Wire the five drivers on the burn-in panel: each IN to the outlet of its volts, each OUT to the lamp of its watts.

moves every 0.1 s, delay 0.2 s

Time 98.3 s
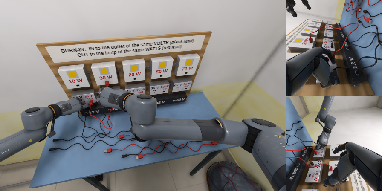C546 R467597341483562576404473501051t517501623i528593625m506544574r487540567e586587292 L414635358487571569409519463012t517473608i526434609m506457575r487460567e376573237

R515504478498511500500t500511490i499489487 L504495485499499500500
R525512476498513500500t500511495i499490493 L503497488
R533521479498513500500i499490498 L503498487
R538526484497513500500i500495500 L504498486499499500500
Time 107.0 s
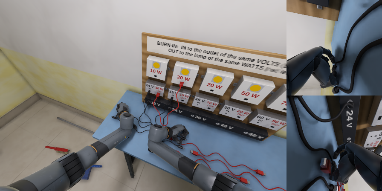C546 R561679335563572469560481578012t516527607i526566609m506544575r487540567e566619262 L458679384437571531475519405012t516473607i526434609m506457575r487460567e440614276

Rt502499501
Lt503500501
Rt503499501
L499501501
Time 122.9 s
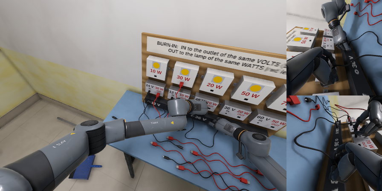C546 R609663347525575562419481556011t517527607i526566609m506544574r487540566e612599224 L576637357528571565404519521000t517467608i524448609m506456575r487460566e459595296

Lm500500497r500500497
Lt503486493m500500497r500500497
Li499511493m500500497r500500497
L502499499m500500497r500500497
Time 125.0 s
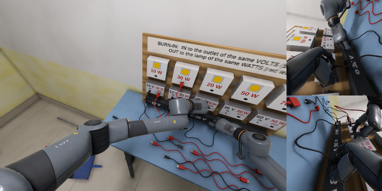C546 R609662348525574562419481556011t517527607i526566609m506544574r487540566e613599226 L578638359528571565404519520000t517469608i524452606m506455564r487458557e463594297

R500501500 L501501501t500501499i501486502m500502508r500501505
R500501499 L501500499500500500500t500505501i502483503m500500506r500501505
R499499496e497503495 L500498497t499507502i501483503m500500506r500500506
R497498493e497502493 L498498494t500507501i501492501m500500504r500501505
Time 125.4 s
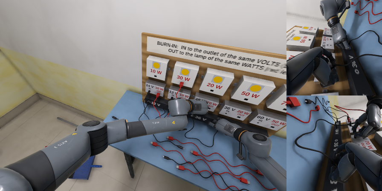C546 R608662346525575562419481556012t517527607i526566609m506544574r487540566e613599223 L577638357528571565404519520004t518469607i525441608m506457571r487459562e461595295

R495496490e500497490 L495496490t500502499i500498500
R493493486e503493486 L493493486
R491489480e504490480 L490490480t500498499
R489487476500501500500e504487476 L488487475e479507497
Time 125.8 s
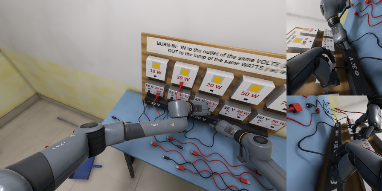C546 R606660342525575562419481556012t517526607i526566609m506544574r487540566e612598218 L575636353528571565404519520013t517475608i526433609m506457574r487460567e457597294

R489488478500506500500e504485477 L484489471500494500500e481516487
R490490482501513499500e506482482 L477492471500488500500e483527475
R490489482501516499500 L466495473500485500500
R490486481500517500500 L455499476500484500500
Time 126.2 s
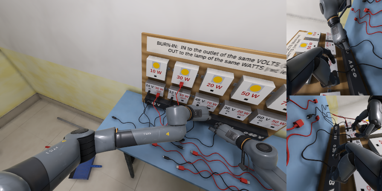C546 R602655333532574559425481563012t517526607i526566609m506544574r487540566e614591209 L567631342522571567403519512012t517473607i526433609m506456574r487460567e448604289

R488483482500517500500e519463501 L448503481500483501500
R487481483501517499500e516467506 L446505486500484501500
R484481486501517499500 L445507492500484501500
R482484489500517499500 L446508496501484500500
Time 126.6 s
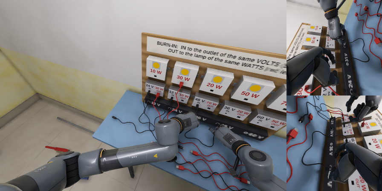C546 R598648324546574550443481580012t517526607i526567609m506544574r487540566e622577209 L546632333506571570402519489012t517473607i526433609m506456574r487460567e435615274

R478489493500517499500 L446510500501483500500
R475495497500517499500 L446511503500483501500e474504472
R473500500500517499500 L446512507500484501500
R472504501500517499500e476549516 L446513511500484501500
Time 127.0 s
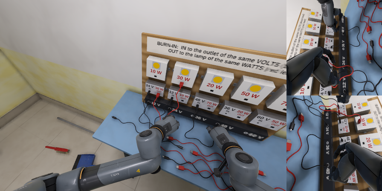C546 R590643320557574537465481592012t517526607i526567609m506544574r487540566e620582212 L522635333490571570408520466012t517473607i526433609m506456574r487460567e423618260

R472508502500517499500e470550519 L446514514500484501500
R473510502500517499500e465547520 L448513516500484500500
R474511502500517499500 L450514519500484500500
R475513502500517499500 L450515522501484501500
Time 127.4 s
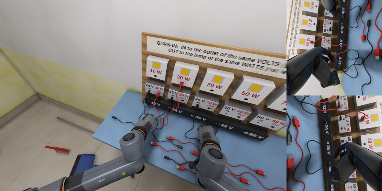C546 R578646320565573521489482598012t517526607i526567609m506544574r487540566e608603219 L499640338474571565418519446012t517473607i526433609m506456574r487460567e414617251

R476515503500517499500 L452516524501484501500
R476516503500517499500 L454517526500484500500
R477517503500517500500 L456518529500484500500e500499504
R478517502500517500500 L458519531500485500500
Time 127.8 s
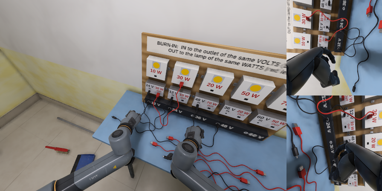C546 R567652321569572504514481597012t517526607i526567609m506544574r487540566e590617228 L477647348459571557433519428012t517473607i526433609m506456574r487460567e412616247

R479519502500517499500 L460521534500485500500
R481520502500516499500 L464522535500484500500
R485521502500517500500 L469524533500484500500
R489519502500517500500 L476525529500485500500
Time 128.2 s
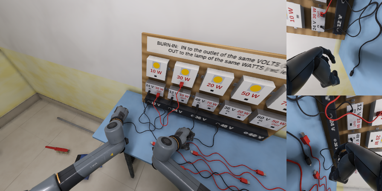C546 R558660321569571487537481591012t517526607i526567609m506544574r487540566e573623236 L460656362447571546452519415012t517473607i526433609m506456574r487460567e416617252

R493516502500517500500 L485524522501485500500
R497513502500515500500 L493521513501486500500
R499507501500509500500 L498512506500491501500
hold
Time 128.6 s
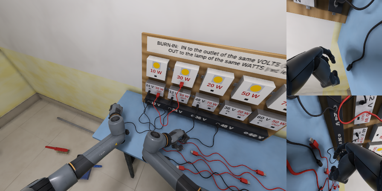C546 R554667321564571470558481579012t517526607i526567609m506544574r487540566e561624243 L451667371438571533472520406012t517473607i526433609m506456574r487460567e426618260

hold
R500500499
hold
hold
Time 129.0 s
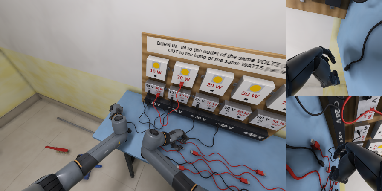C546 R554668321563571468561481577012t517526607i526567609m506544574r487540566e559624244 L451668372436570531475519405012t517473607i526433609m506456574r487460567e427619261

hold
hold
R500500500 L500500499
hold
hold
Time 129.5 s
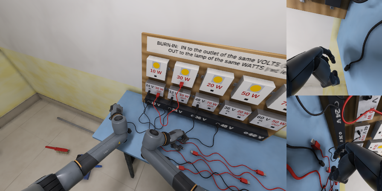C546 R554668321563571468560481577012t517526607i526567609m506544574r487540566e559624244 L451668372436570532474519405012t517473607i526433609m506456574r487460567e427619261

hold
R500513498 L502513499500500499500
R499525497 L503525498500501499500
R499525497 L502525498
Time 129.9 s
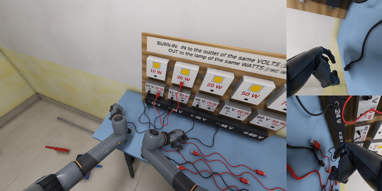C546 R554670321563571468560481577012t517526607i526567609m506544574r487540566e559624244 L452670372437571532475520405012t517473607i526433609m506456574r487460567e428619261

R499519499 L500518500
R500513500 L500513500
R500509500 L500509500
L500504500
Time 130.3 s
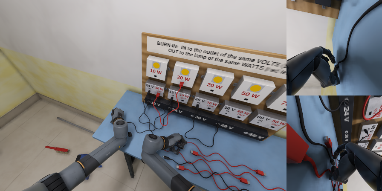C546 R554679320563571468560481577012t517526607i526567609m506544574r487540566e557624245 L452679371437571532474520405012t517473607i526433609m506456574r487460567e430619262

Rt502500501
Lt501501501
Rt503499501i500499500
Rt503499502
Rt504499502 L499501501t502502501
L499500501
